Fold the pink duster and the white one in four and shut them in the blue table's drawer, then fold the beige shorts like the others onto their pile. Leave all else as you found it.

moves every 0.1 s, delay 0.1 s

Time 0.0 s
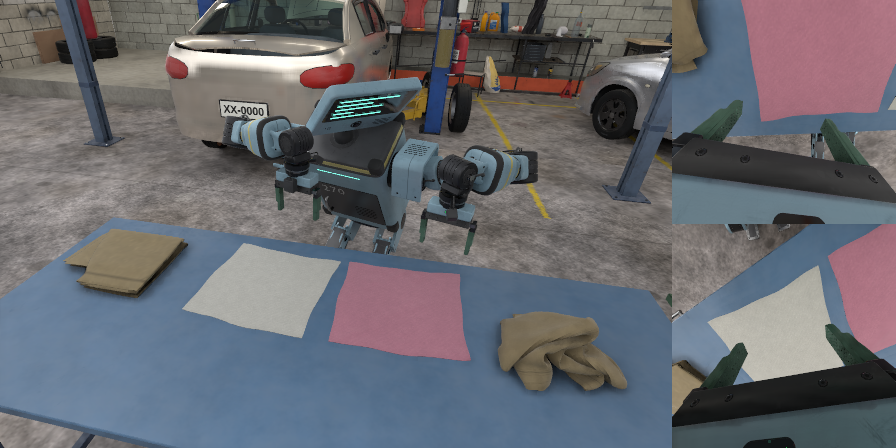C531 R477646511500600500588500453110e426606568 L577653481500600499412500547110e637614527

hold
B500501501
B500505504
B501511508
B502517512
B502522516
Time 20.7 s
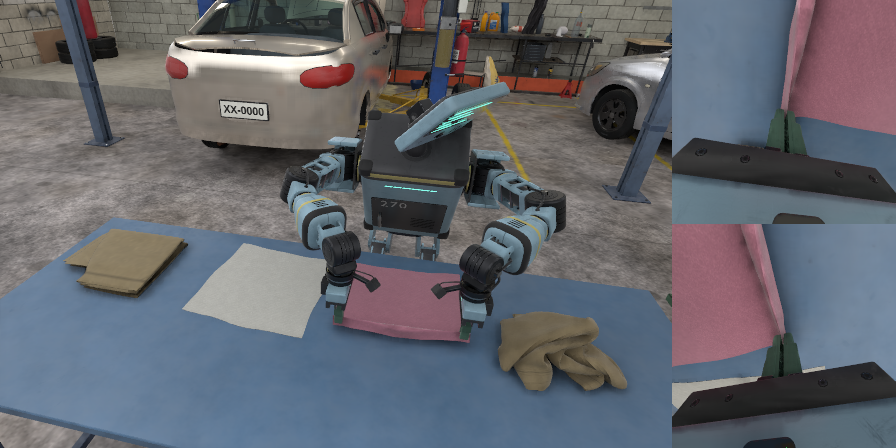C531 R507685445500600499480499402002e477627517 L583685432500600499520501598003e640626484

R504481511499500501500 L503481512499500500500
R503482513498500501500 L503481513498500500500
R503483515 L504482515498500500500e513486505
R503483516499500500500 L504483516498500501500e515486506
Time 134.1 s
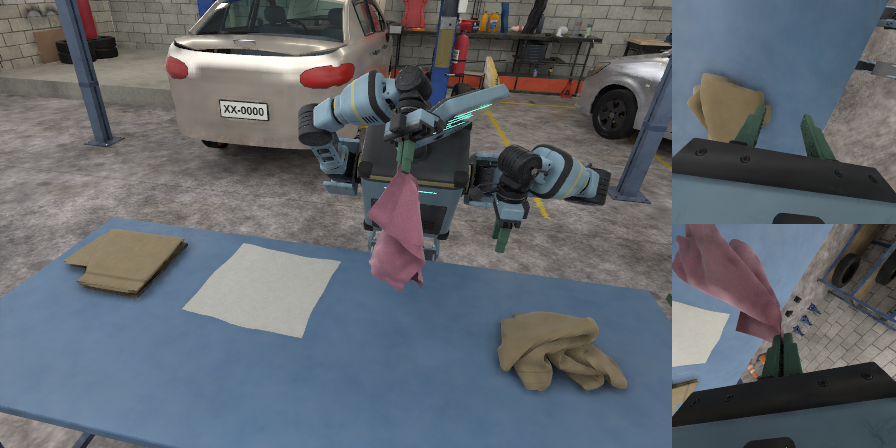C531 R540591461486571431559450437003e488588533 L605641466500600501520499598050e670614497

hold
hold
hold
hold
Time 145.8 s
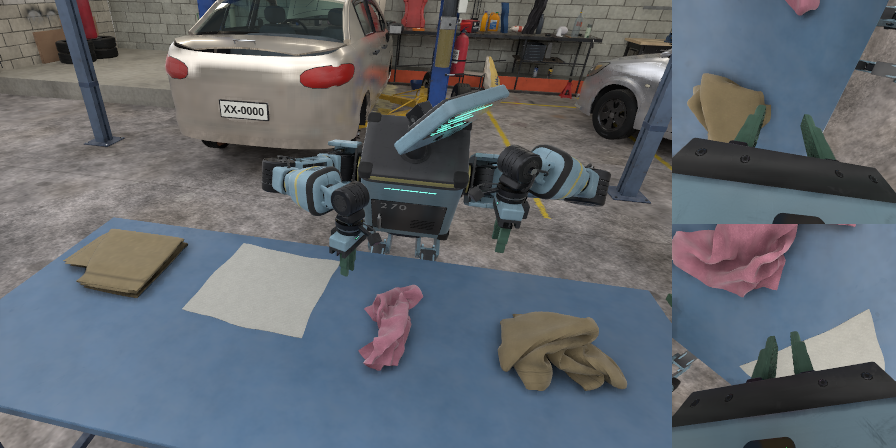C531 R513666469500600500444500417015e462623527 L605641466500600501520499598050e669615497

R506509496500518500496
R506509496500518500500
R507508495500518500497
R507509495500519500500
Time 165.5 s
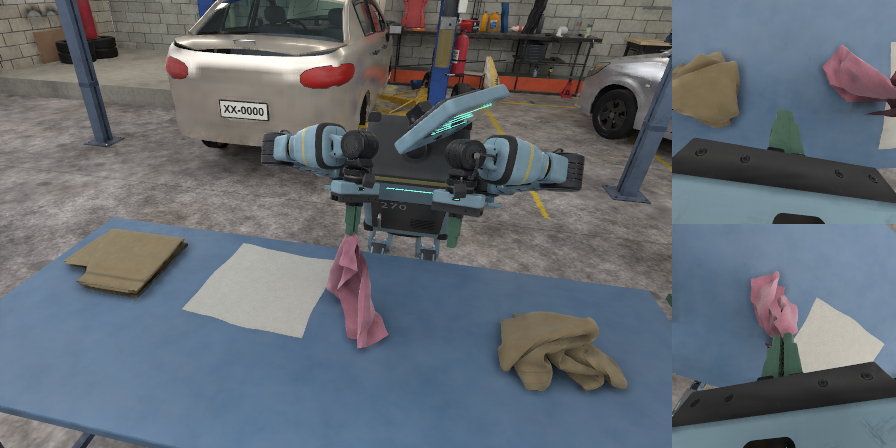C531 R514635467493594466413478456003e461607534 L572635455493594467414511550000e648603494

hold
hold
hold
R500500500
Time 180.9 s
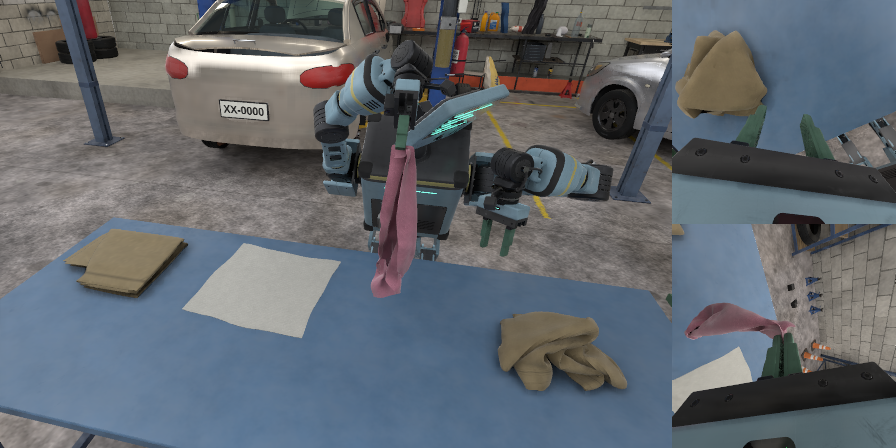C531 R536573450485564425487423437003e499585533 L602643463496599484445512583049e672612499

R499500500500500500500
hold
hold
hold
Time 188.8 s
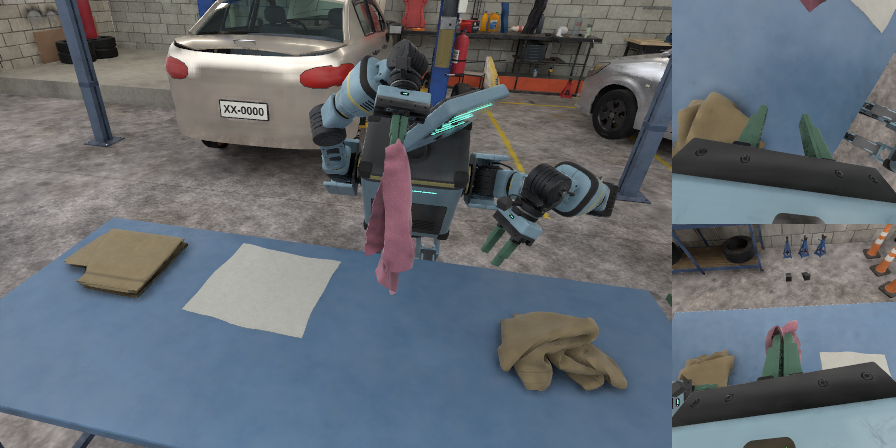C531 R533573450485564425401489511003e497587531 L598644457457590495487499599046e680625500

R499499501496512486500 L497500496501506505500
R499500500496512486500 L497500496501506504500
R499500500496512486500 L498500496500506504500
R499500500496513486500 L498500496500506505500
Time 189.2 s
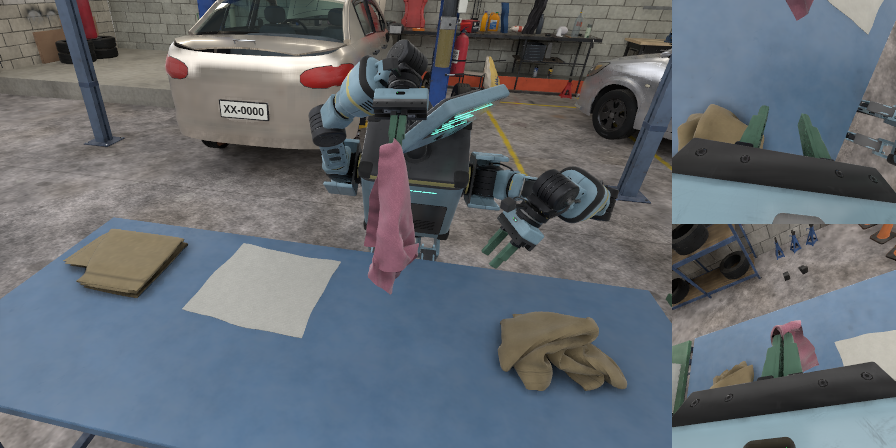C531 R533573450485564425406513531003e497587531 L597644455450586500498498600043e680627499

R499500500497512486500 L498500496500506505500
R499500500497512486500 L498499496500506505500
R499500501496512487500 L497500496501506505500
R499500501496512487500 L498500495500506505500e497500498
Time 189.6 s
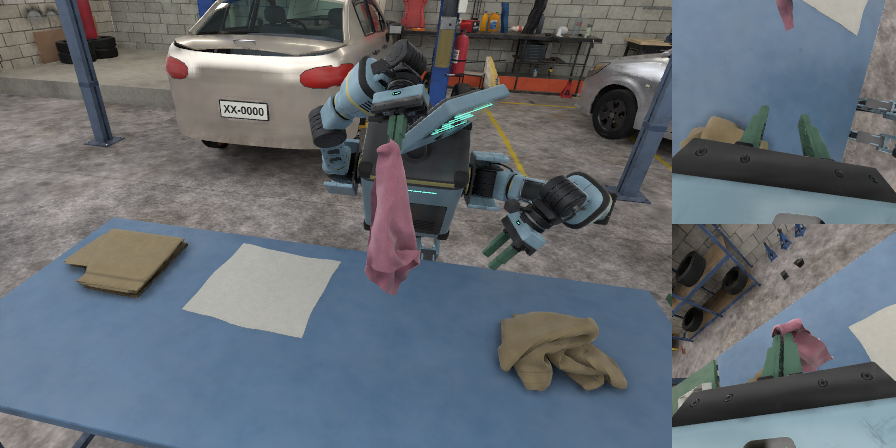C531 R532573450485564425416532544003e497588531 L596644453444583504506499600043e679629498

R499500500496512486500 L498499496500507504497e497501498
R499500500496512486500 L498498496500506504500e496503497
R499500500496512486500 L497499496500506505500
R498501500497512486500 L497500495501504506500
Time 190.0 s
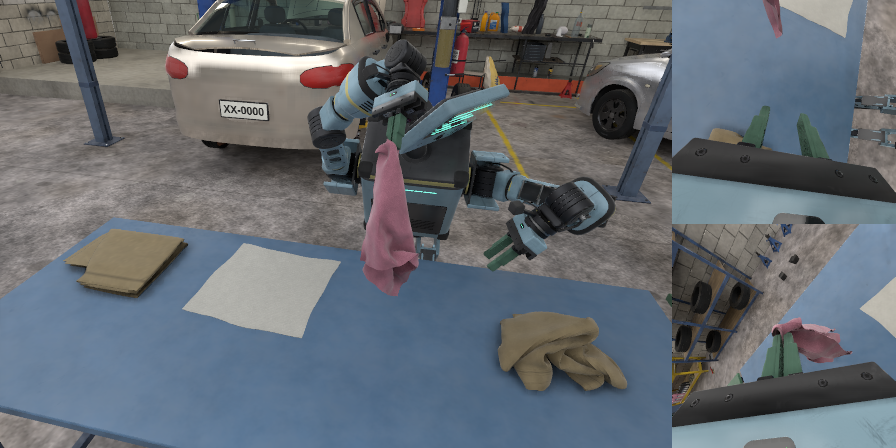C531 R532573451485564425434550556003e496588530 L595644451439579510516500599040e678630497

R499499500497512486500 L497499495502503506500
R499500500496512486500 L495499495502501507500
R499500501496512486500 L493499495502500508500
R498500501497512486500 L492499494502500507500
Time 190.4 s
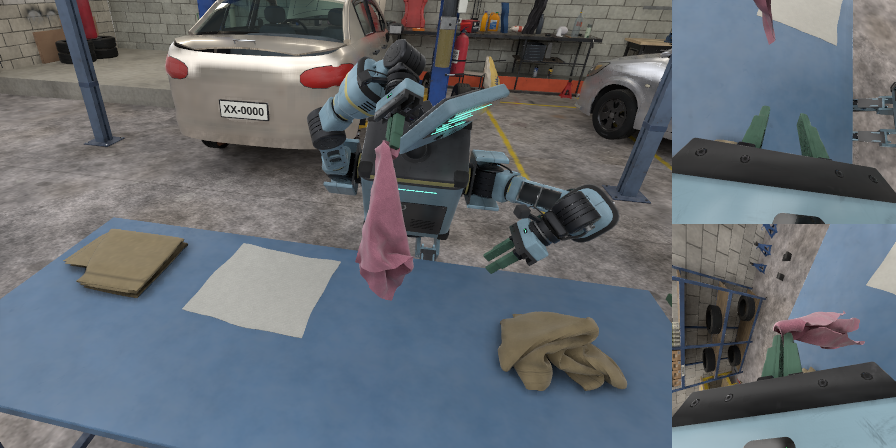C531 R531573451485564425457564564003e496589530 L593643449433573514520500598040e676633496

R499500500497512486500 L491499494502500507500
R499500500496512487500 L490498494502500508500
R499500500496512488500 L491499494502500507500
R499500500497510489500 L492499495501500506500
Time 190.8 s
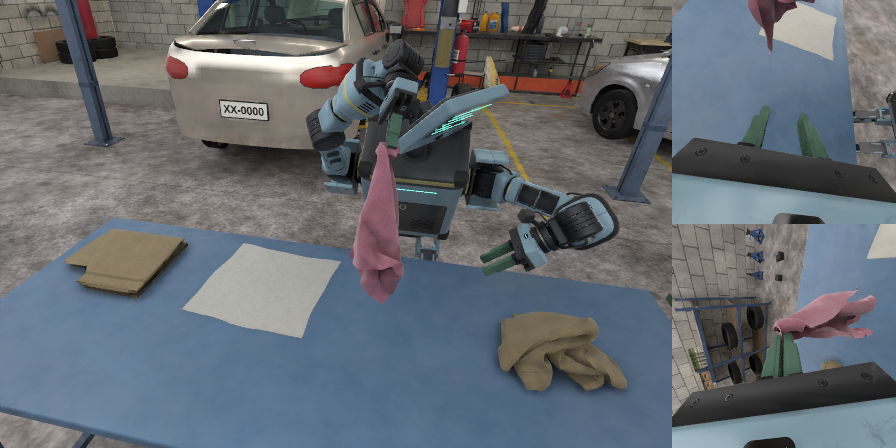C531 R531573451485564425484573566003e495589529 L590643446425564516521500598040e675636495

R500500500498508491500 L494499496501499505500
R500500500499505494500 L495499498501499504500
R500500501499503496500 L497499499
hold
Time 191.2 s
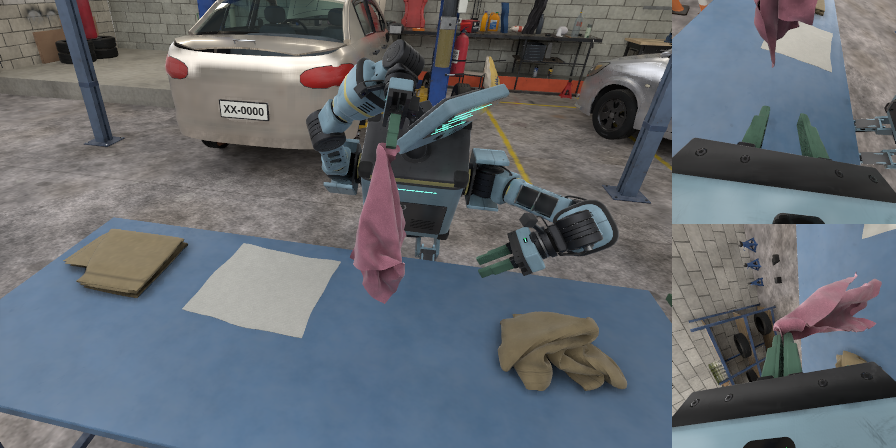C531 R531573451484564425503576565003e496590529 L587642444420558516520500598040e674638494

hold
hold
hold
hold
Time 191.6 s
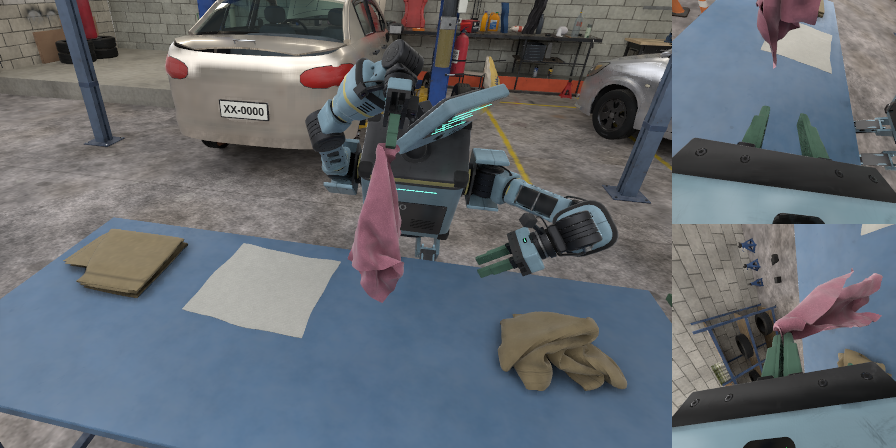C531 R531573451485564425504576565003e495590529 L587642444420558516520500598040e673638494

hold
hold
hold
hold
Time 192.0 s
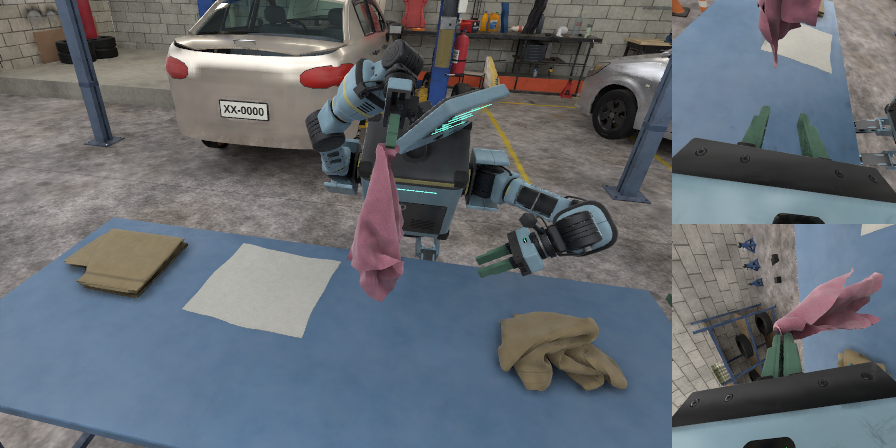C531 R530573451485564425504576565003e495590529 L587642444420558516520500598040e674638494

hold
hold
hold
hold
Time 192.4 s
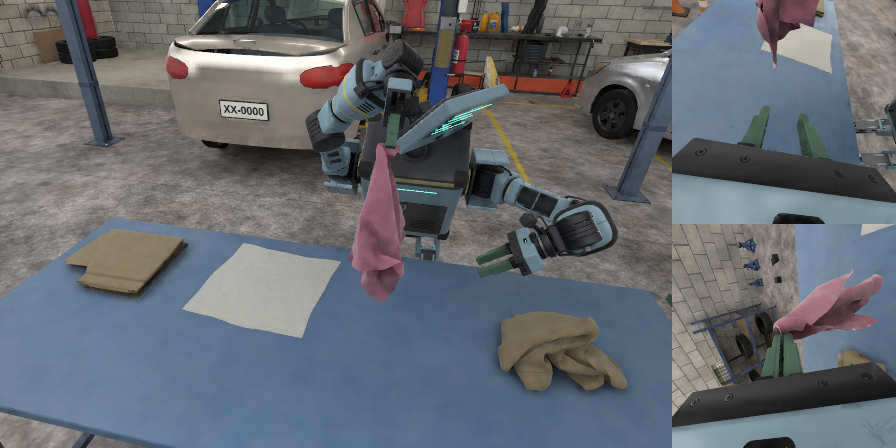C531 R530573451485564425504576565003e495590529 L587642444420558516520500598040e674638494

hold
hold
hold
hold
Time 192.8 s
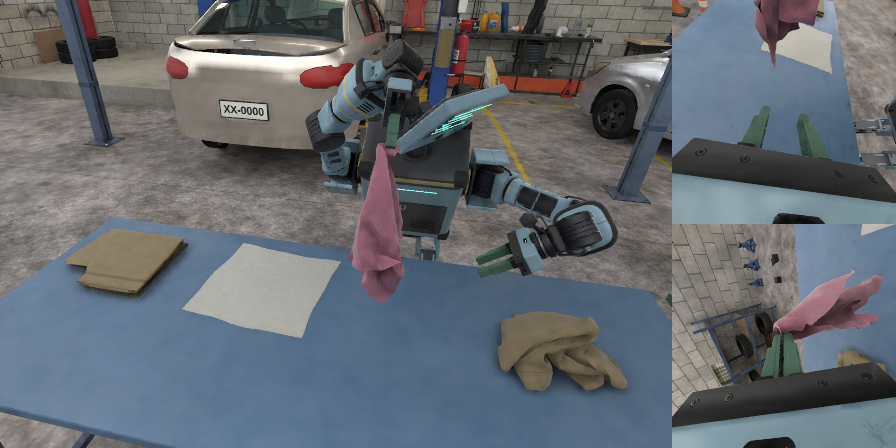C531 R531573451485564425504576565003e495590529 L587642444420558516520500598040e674638494

hold
hold
hold
hold
hold
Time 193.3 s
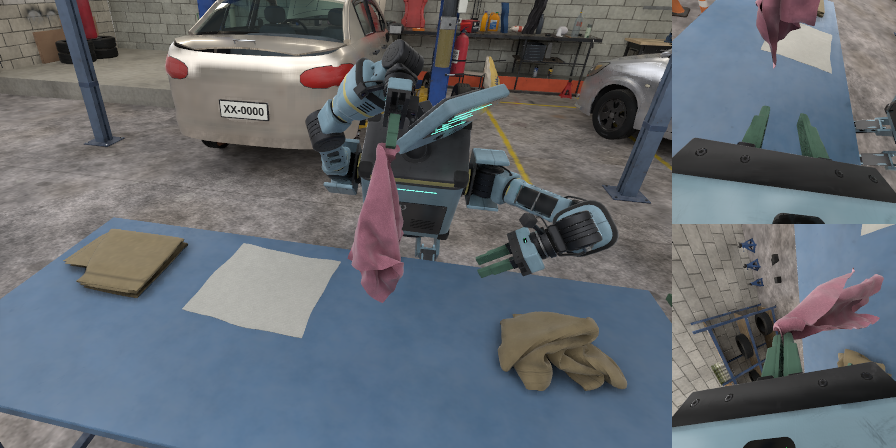C531 R531573451485564425504576565003e495590529 L587642444420558516520500598040e674638494

hold
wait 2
L500500501500499500500
L499499502500498500500
L498499504501495500500
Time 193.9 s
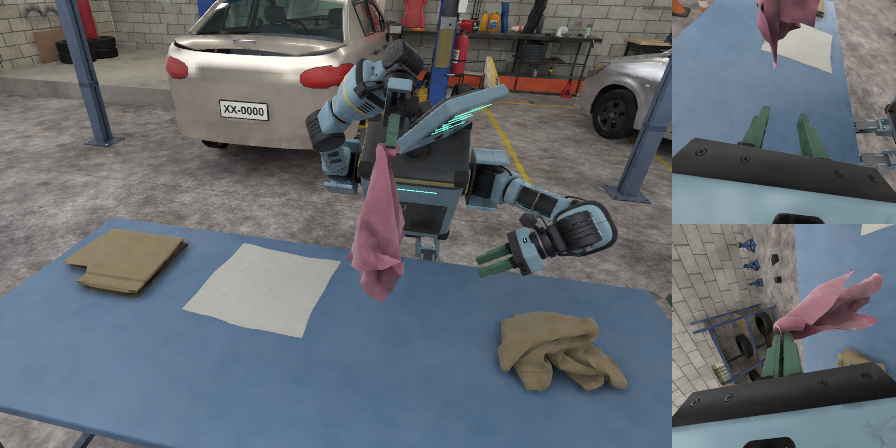C531 R530573451485564425504576565003e495590529 L587642444420558516519500598040e674638494

L497498507501492499500e511495506
L496497509501489499500e514494508
L495496511500487499500e515494509
L495497511501486498500e514494509
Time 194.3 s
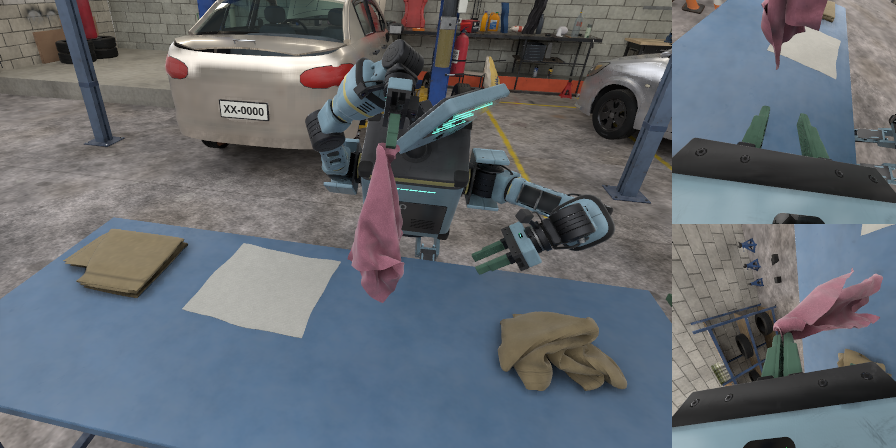C531 R531573451485564425504576565003e495590529 L585641447419558506506498600040e680636498

L494496511501486498500e513491509
L493496511501486498500
R500499500 L492496511501486499500
L492496510501486499500
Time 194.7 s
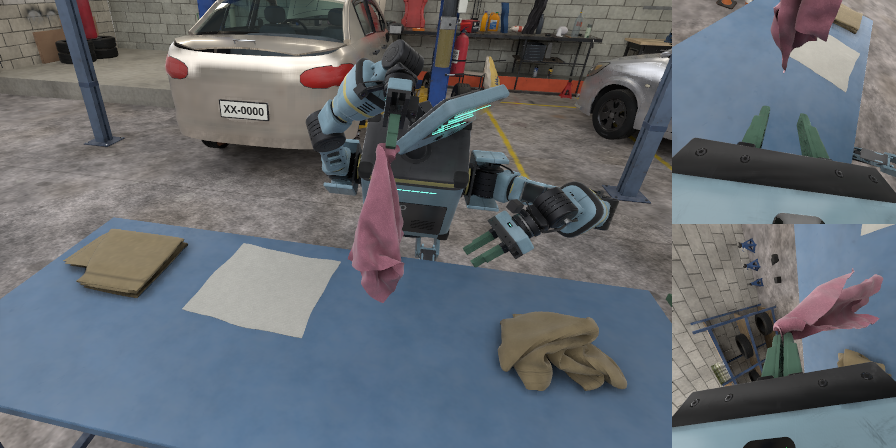C531 R531573451485564425504576565003e496590529 L582640452421561489484497599040e684632501

L492497509501486498500
L491496509501486498500
L491496509501486498500
L490496509501485498500
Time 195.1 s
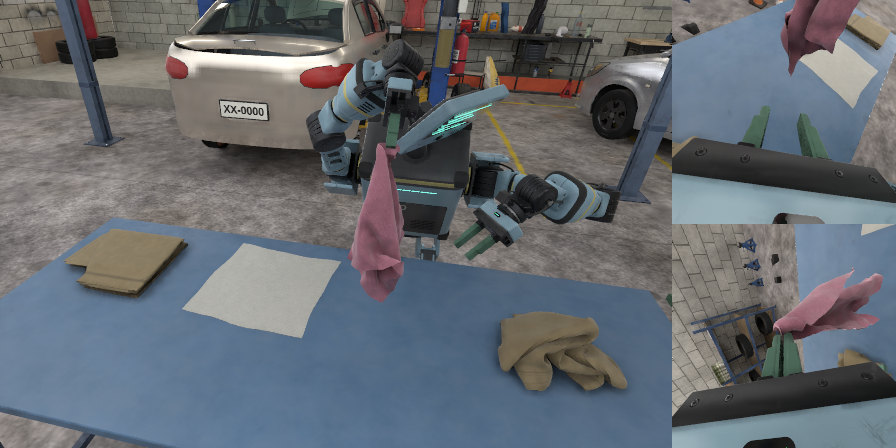C531 R531573451485564425504576565003e496590529 L578639456426562476466496594040e684629502

L490497508501485498500
L490496507501486498500e490482498
L490496507501486498500e489481498
L489496507501486499500
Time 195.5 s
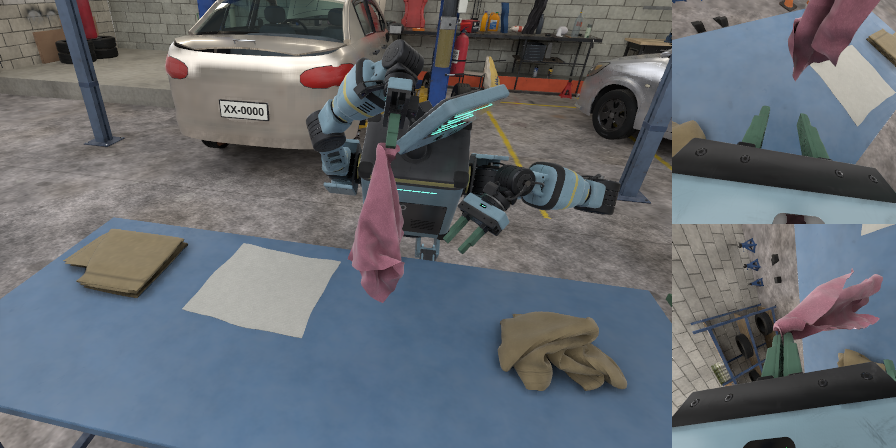C531 R531573451485564425504576565003e496590529 L574637459434565462447496585040e681622502

L489497506500486499500
L488496505497487501500
L487494505494488504500
L487493505493489505500
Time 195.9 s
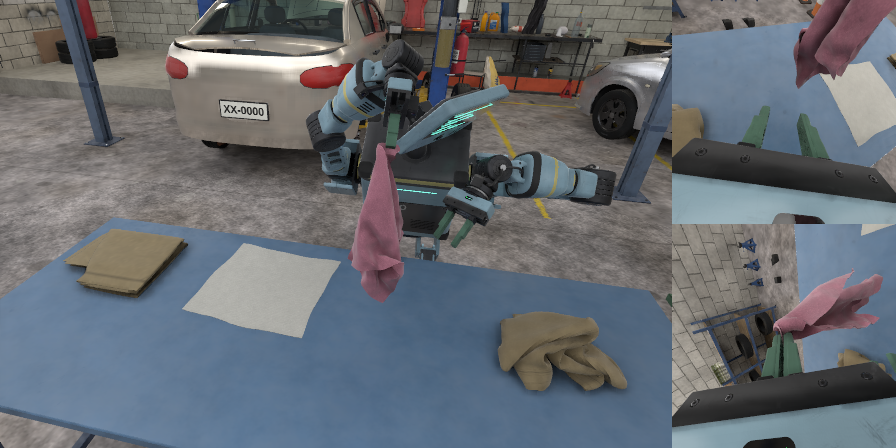C531 R530573451485564425504576565003e496590529 L569635461444564448431497572040e675615500

L487493505492490505500
L486493504492490505500e479500490
L485493504492489505500
L484493505491489505500
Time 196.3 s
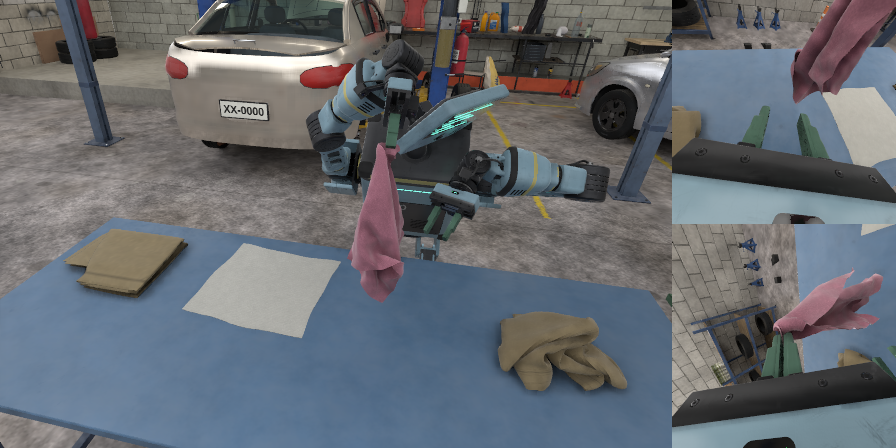C531 R531573451485564425504576565003e496590529 L562632463450552431419500559040e664613495

L483493505491489505500
L481494505492489505500
L481496504492490505500
L481499501494493504500
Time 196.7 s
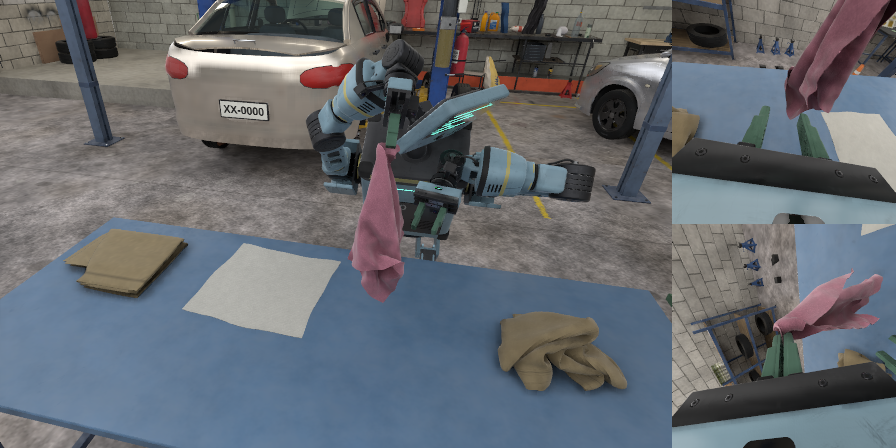C531 R531573451485564425504576565003e496590529 L554629465459539417410500545040e650609492

L482501498
L485502497499499501500e484498499
L490502497
L495501498
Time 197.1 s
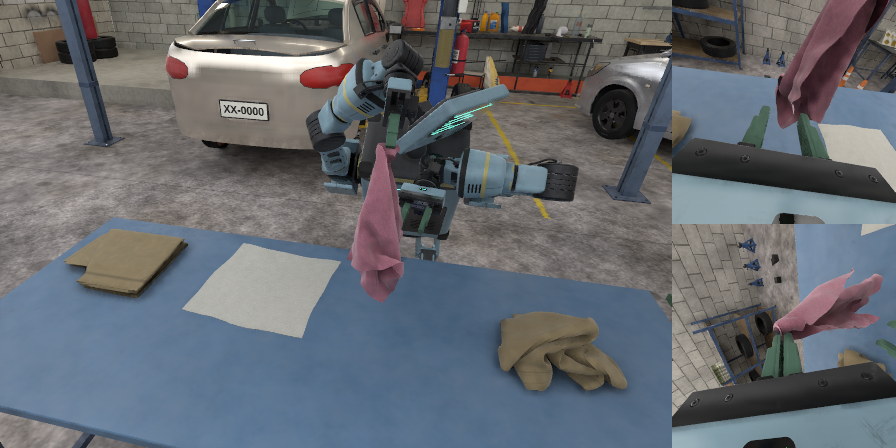C531 R530573451485564425504576565003e496590529 L547629464462534414408500540040e642608490

L499501499
hold
hold
hold
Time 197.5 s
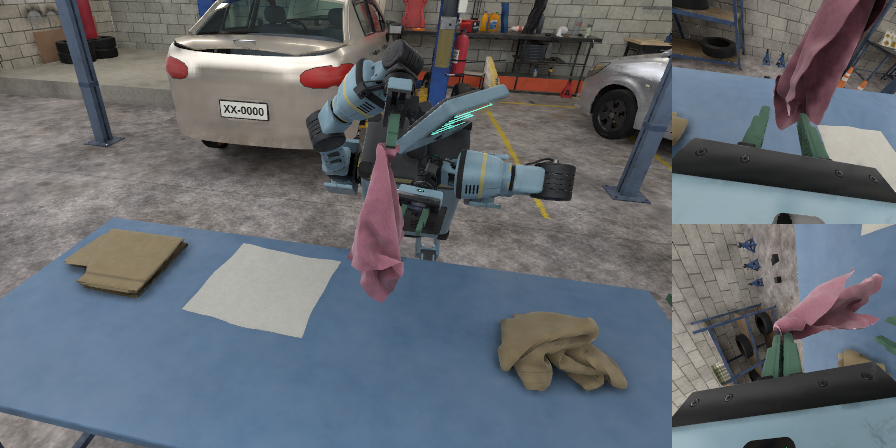C531 R531573451485564425504576565003e496590529 L547630463462534414408500540040e642608490

L499501499
L498502496500500500497
L496503493
L495504491500500500497
L495505489
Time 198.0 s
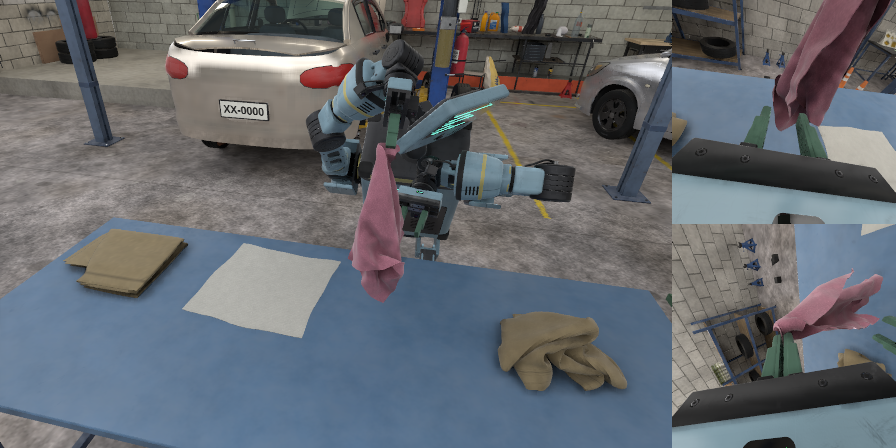C531 R530573451485564425504576565003e496590529 L545630461462534414408500540034e641610490

L495505489
L494506489
L494505490500500500497
L496504493
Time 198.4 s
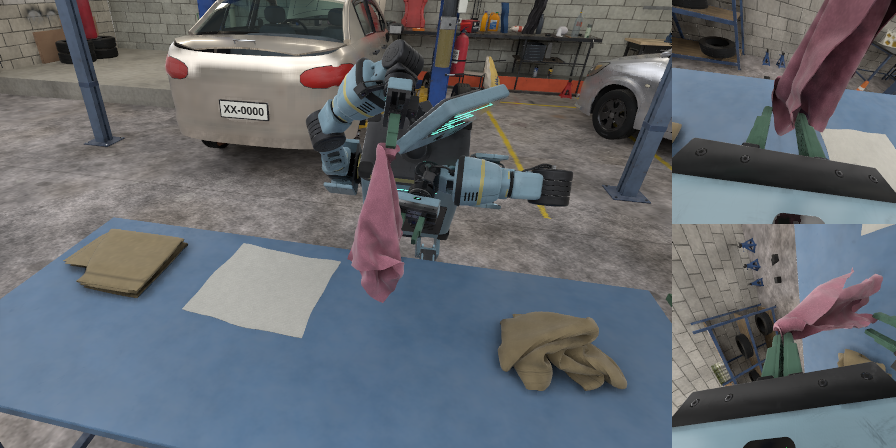C531 R530573451485564425504576565003e496590529 L543633456462534414408500540031e640612488

L498502495e499498501
Le501497501
hold
hold
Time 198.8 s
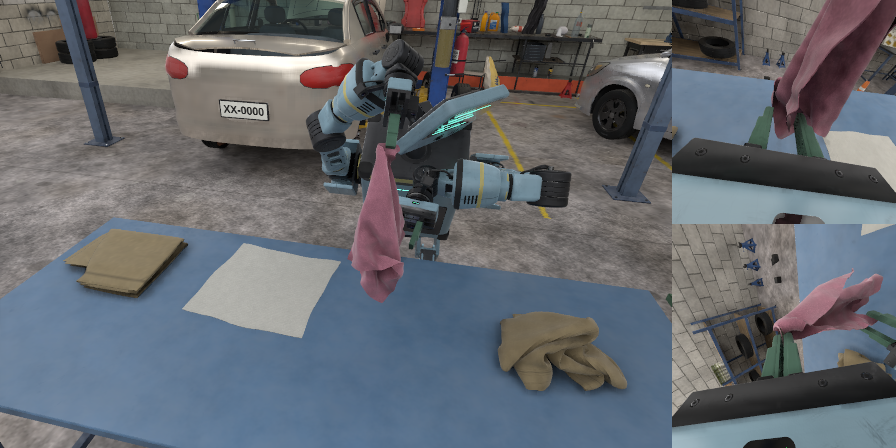C531 R531573451485564425504576565003e496590529 L543633454462534414408500540031e639612489

L500501500500500500490
hold
hold
hold
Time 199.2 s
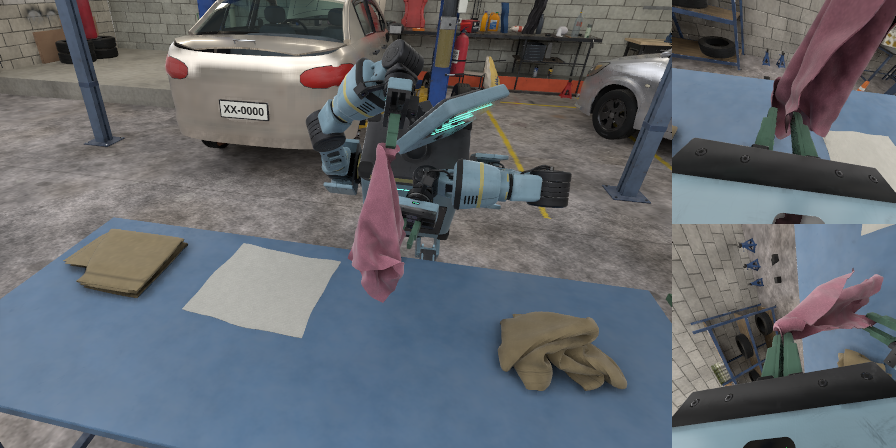C531 R530573451485564425504576565003e496590529 L543634454462534414408500540021e639612488

L500500500500500500490
hold
L500500500500500500495
L500500500500500500495
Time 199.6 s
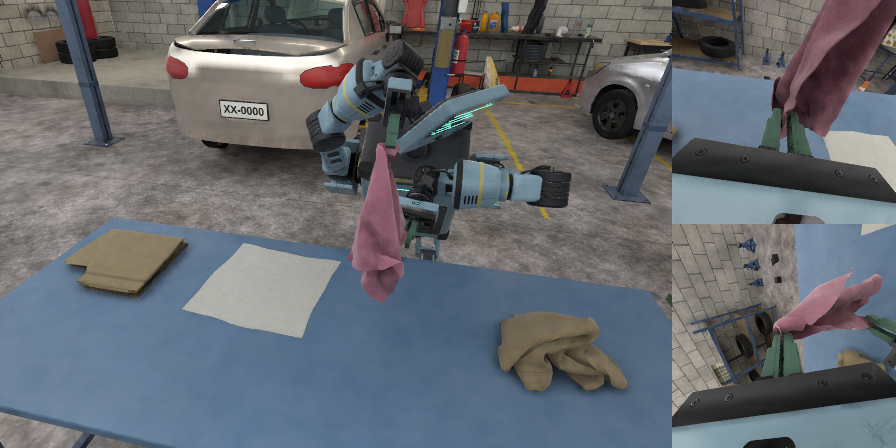C531 R530573451485564425504576565003e496590529 L543634454462534414408500540004e639612488

hold
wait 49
R499500500500499501500 L502499500500500499500
R498500501501498502500 L504498499500501497500
R497500502502497503500 L508496498501503495500
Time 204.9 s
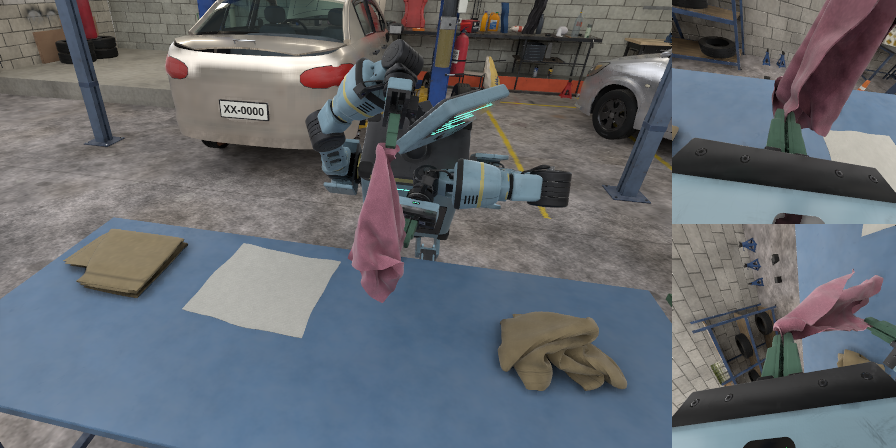C531 R530573451485564425503576565003e495590529 L543633454462535414409501540002e640612489

R496500503503495505500 L513494497501504493500
R494501504503493506500 L517492497501505490500
R493503504504492508500 L520491496501505488500
R492504505505491509500 L520490496502506487500
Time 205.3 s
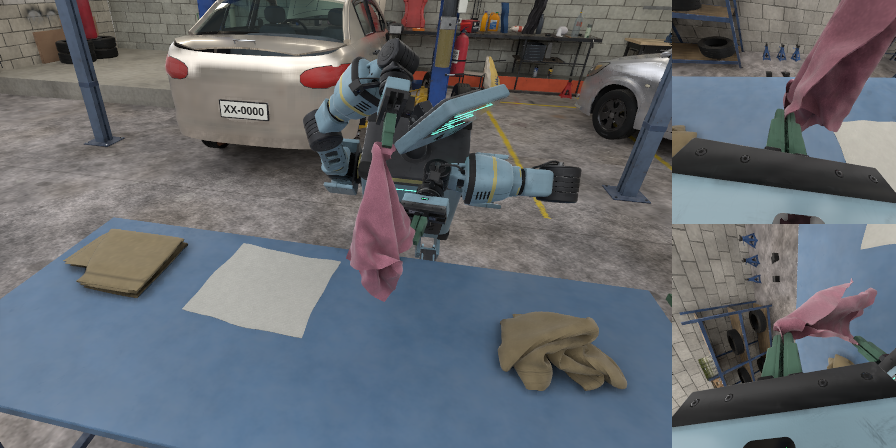C531 R528573452486566426491574567003e494590530 L549631453462541417412511546002e646610490

R492503505505490509500 L521490495502506486500e519499504
R493504505505490509500 L520490496502507486500e516501503
R493505505505490509500 L519490496502507487500
R493505505505490509500 L518489496501506487500e511498504
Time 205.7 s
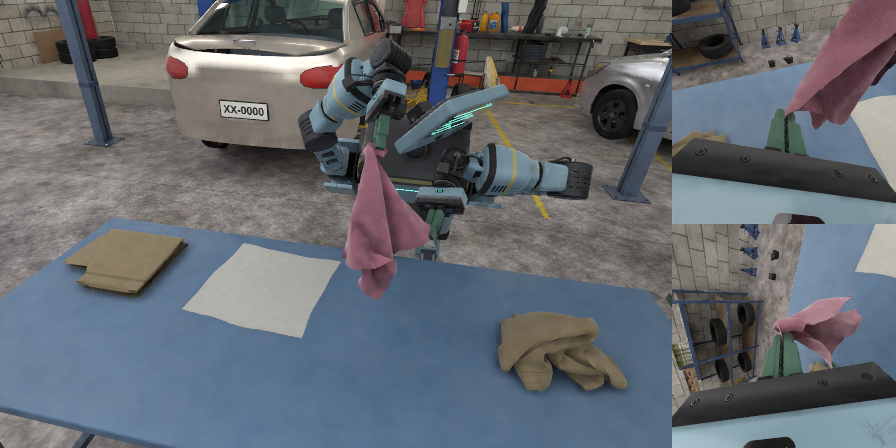C531 R524575454487569429469565569003e489590530 L559626452464553423422528556002e656608494

R493505505505490509500 L516490497501506486500e506502501
R494505505505491509500 L514490498501506486500e503500501
R494506505505491509500 L512490498501506487500e501498501
R495506505505490509500 L511490498502507487500e498501499
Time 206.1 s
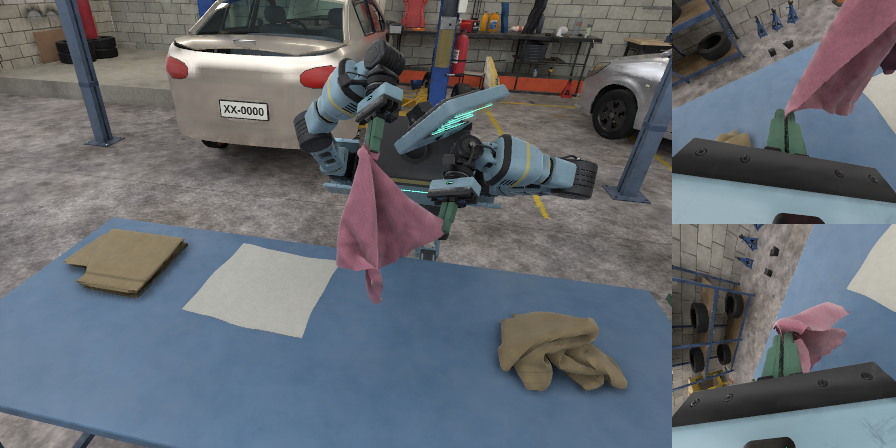C531 R521578456487572432450555567003e486591531 L566621451468561428434541563002e657608494

R495506505505490509500 L509490499502508487500
R495507505505491508500 L508490499502508487500
R496507505505491508500 L508489500502508488500
R497508505506489508500 L508489501502508488500
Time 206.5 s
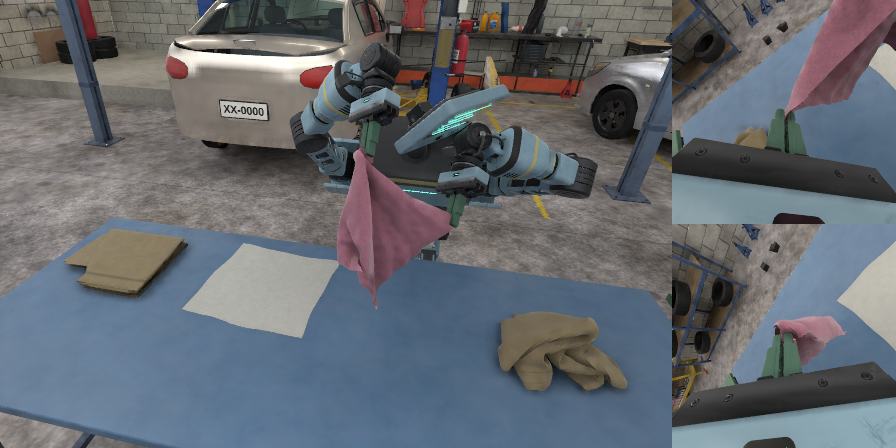C531 R519580458487574435435543562003e483592531 L569617451472570434451549572002e656606495

R497509505506489507500 L508490501502508488500
R497510505506489506500 L508490500502508488500
R497510505507489506500 L508489500502509488500
R498511506507489506500 L507489501502509488500
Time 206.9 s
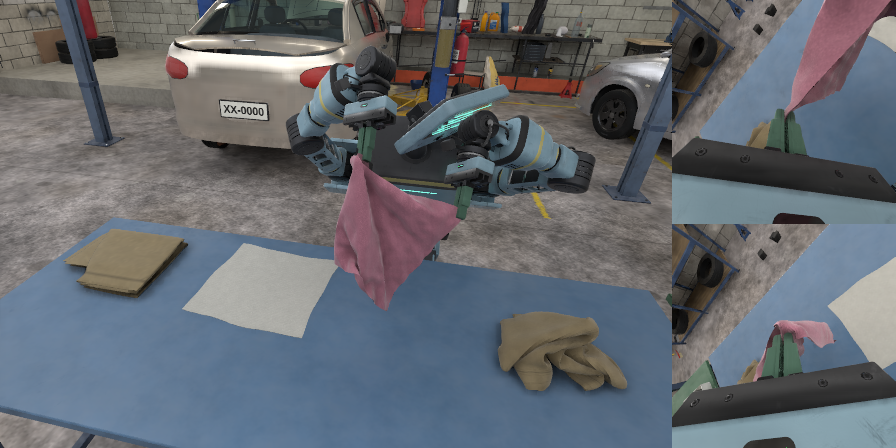C531 R518585460489579439421530553003e481594531 L573612451478577440470553579002e654603496

R498512506506489506500 L507489501502508488500
R498513506506489506500 L506489501502508488500
R498514506507489506500 L506490501502508487500
R498514505507489506500 L506490502502508487500
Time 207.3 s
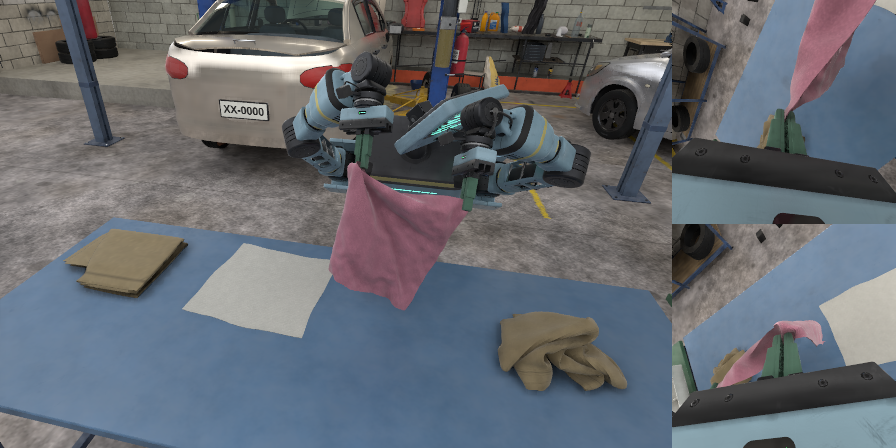C531 R517590463491582444412519543003e478596531 L575608452484582445488553584002e651600497

R498515505506490506500 L506489502502508488500
R499516506506490506500 L504489502502508489500
R499515506506490506500 L504489502502508489500
R499513505505491505500e494501503 L503491502501507490500e490489506
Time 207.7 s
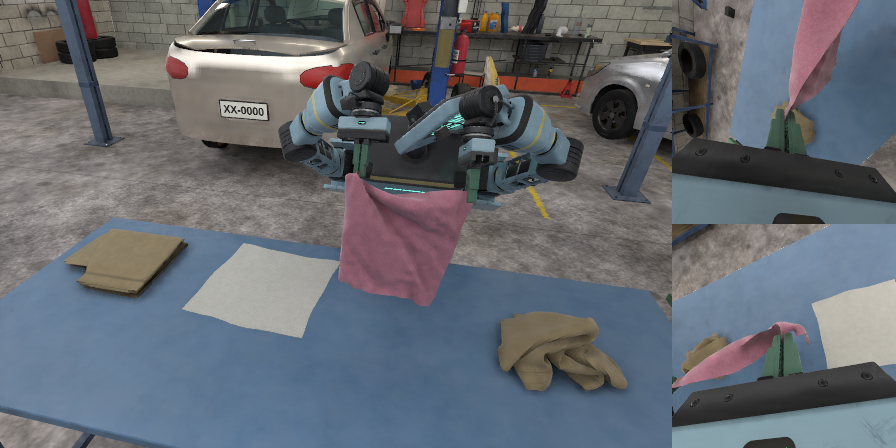C531 R516597465491587451404505528003e475599530 L578603453494587451510550586002e645595499

R500511504504493504500e494500504 L502493501501505492500
R500507503503495502500e496501502 L501495501501503495500
R500504502502497501500e498501501 L501497500501502497500
R500502500 L501499500500501498500
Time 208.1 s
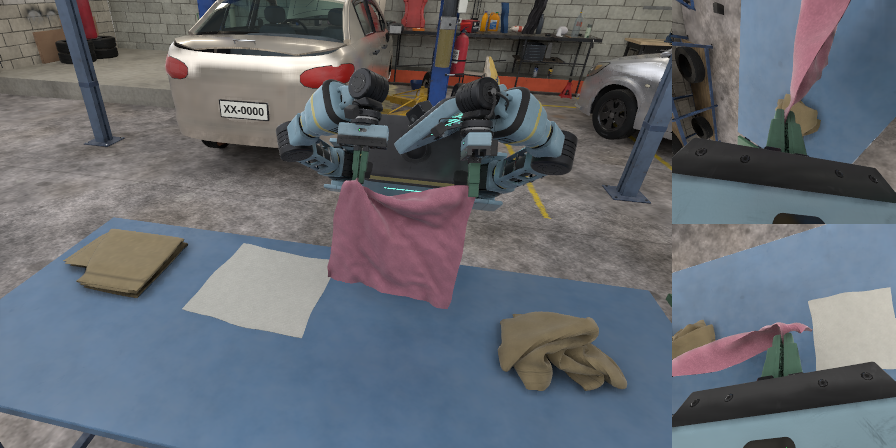C531 R516600466491588454402501521003e474599531 L578601454498588453518547586002e642592500

hold
hold
hold
hold
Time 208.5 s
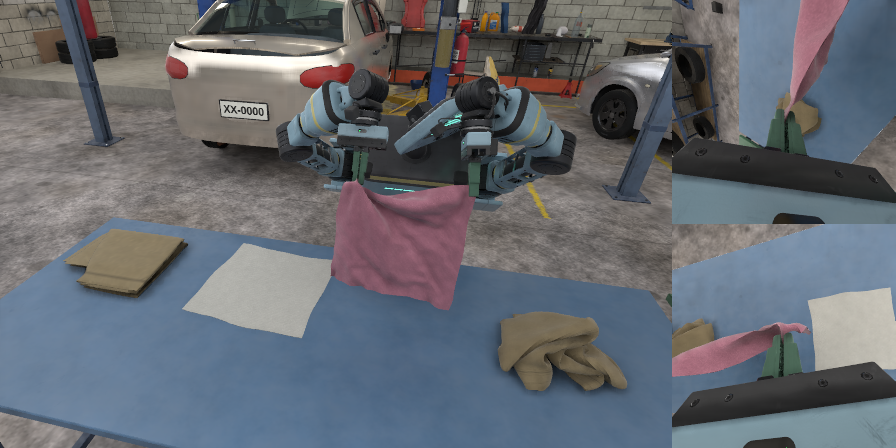C531 R516600466491588454402500520003e473599531 L579601454499588452520547586002e642592500

hold
hold
hold
hold
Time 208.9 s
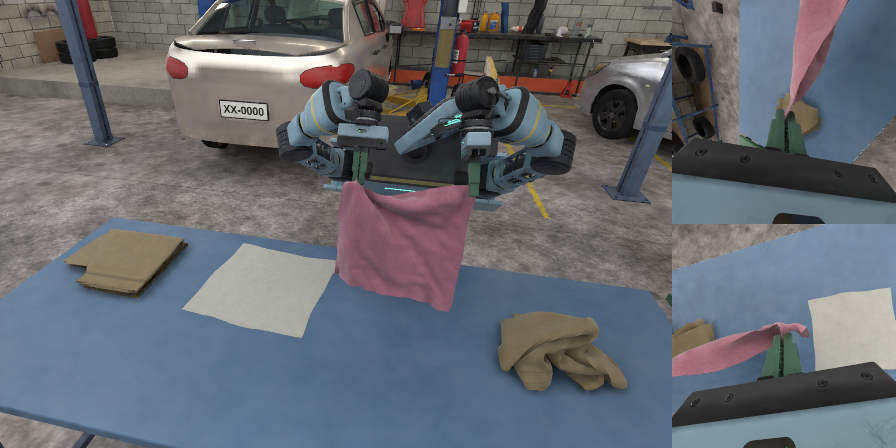C531 R516600466491588454402500520003e473599531 L579601454499588452520547586002e642592500

hold
hold
hold
hold
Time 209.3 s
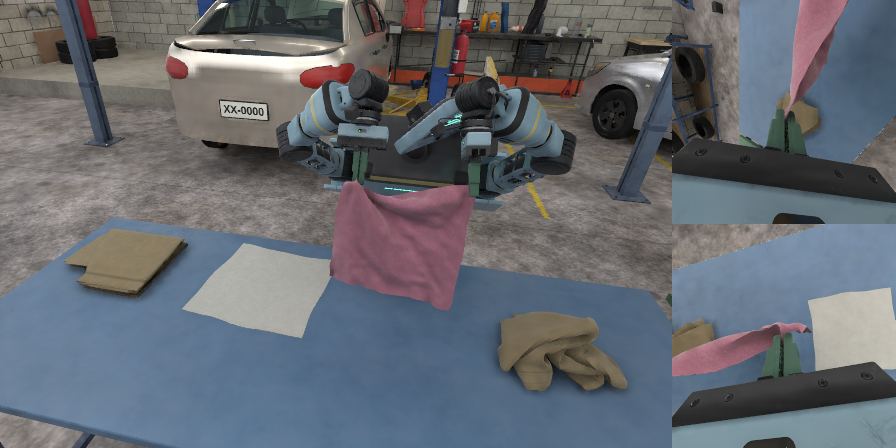C531 R516600466491588454402500520003e473599531 L579601454499588452519547586002e642592500

hold
hold
hold
hold
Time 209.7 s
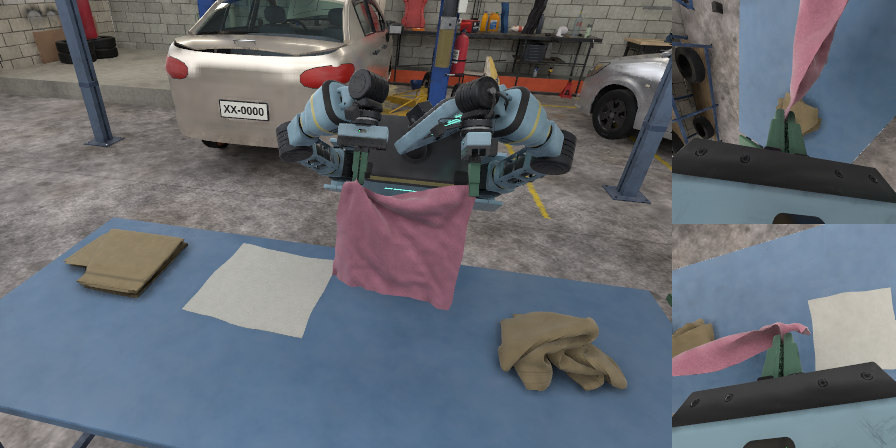C531 R516600466491588454402500520003e473599531 L579601454499588452519547586002e642592500

hold
hold
hold
hold
hold
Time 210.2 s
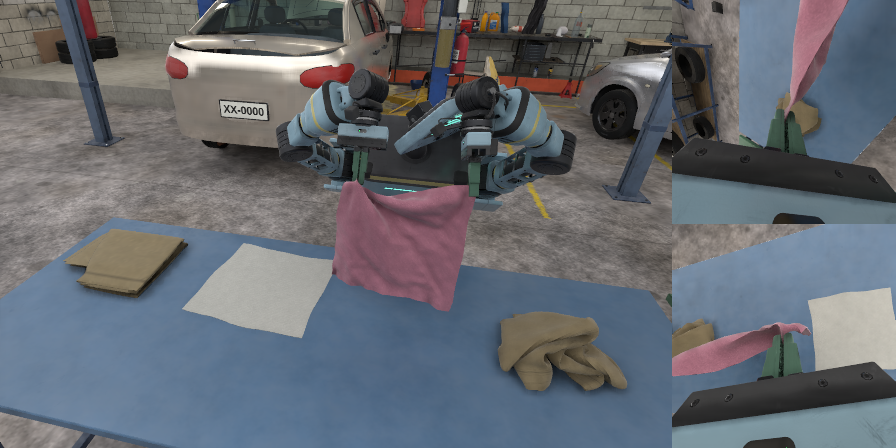C531 R516600466491588454402500520003e473599531 L579601454499588452519547586002e642592500

hold
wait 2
R501500503 L501500502
R502501506501499500500 L503501505501501500500
R505501511 L506501511
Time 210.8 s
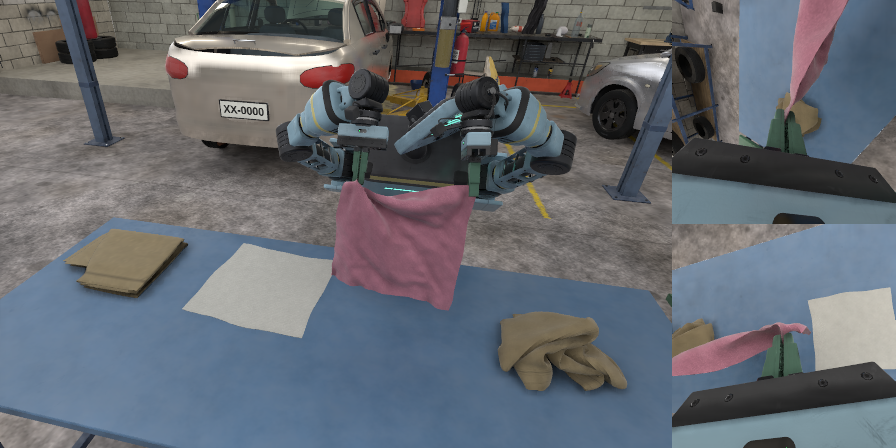C531 R516601467491588454402500520003e473599531 L579601454499588453520547586002e643592500

R507502515502500500500 L508502515502500500500
R509503520503500500500e496495506 L511502519502499499500
R510503523503500499500e494492510 L512503522503500499500
R510503524503500499500e495493509 L513503524503500499500
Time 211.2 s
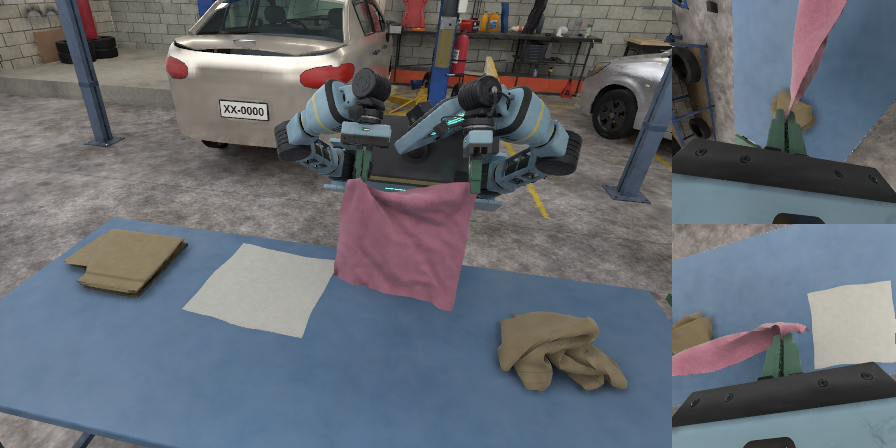C531 R518602473491589456402500520003e472598532 L582602460499589455520545587002e646592501

R511504524503500499500 L513504524503500499500
R511503523503500499500 L513504523503500499500
R510503523503500499500 L512503522503500499500
R509503521503500499500 L511502520503499499500
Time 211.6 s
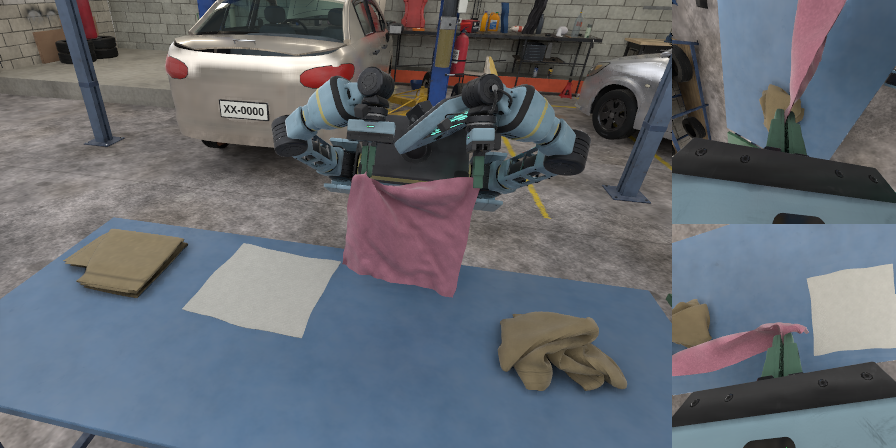C531 R522603484492591460402500520003e470596535 L587603471500591458521541589002e652593502

R508503518503500500500 L509503518503499499500
R506502513 L507502512502500500500e508498504
R504501507 L504501507
R501502501501500499500 L501502502501500500500
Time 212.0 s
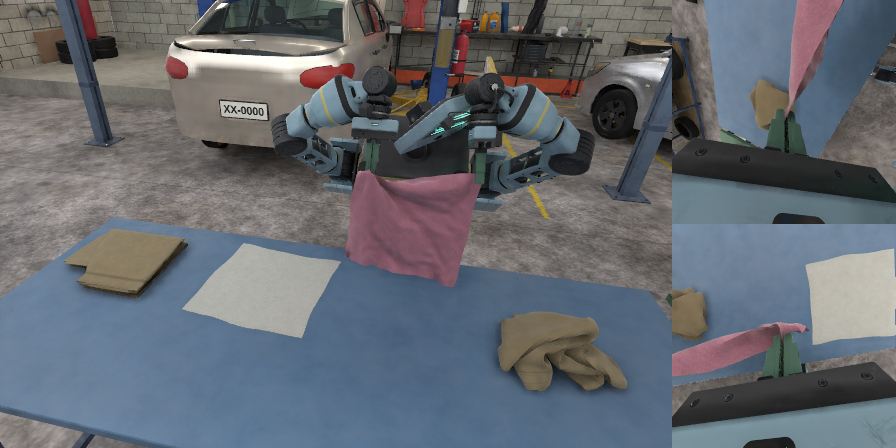C531 R525604492492592463402500520003e469596536 L590604478501592461520538590002e656593503

R499504497 L499505497
R497509492 L498508491502500499500
R497512488501499500500 L497512488
R496516484502500500500 L496516485502500500500
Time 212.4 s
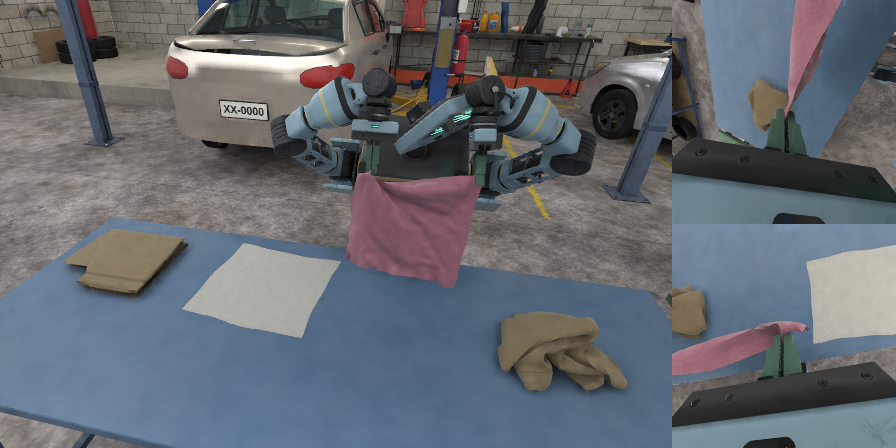C531 R525607490493593464402500520003e469598535 L590607477501593463520536591002e656594502

R495519482502500500500e498509495 L495519482502500500500
R495521480502500499500 L495521479502500499500
R494521479502500499500 L494521479502500499500
R494521479503500499500 L494521480503500500500
